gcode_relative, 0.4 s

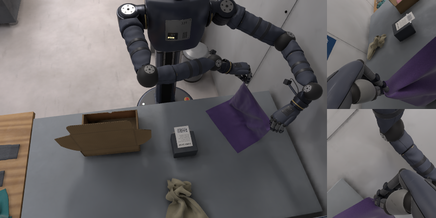R 339 307 257, 19 44 -88, -12 90 42, 0, tips 15 43 125, 22 50 126, 5 51 127, -12 47 122, -28 49 109. L 593 381 220, 15 1 -99, -34 94 -4, 0, tips 11 -51 123, 22 -48 125, 1 -51 126, -12 -47 121, -28 -49 109. Base. Camera 986 -212 1196, -49 9 -87, 14 99 3

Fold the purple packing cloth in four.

T1 G91 G1 X-9.0 Y31.1 Z-36.4 A3.4 B4.9 C0.8 S0.0
T2 G91 G1 X-8.3 Y31.8 Z-36.0 A2.4 B5.1 C0.4 S0.0
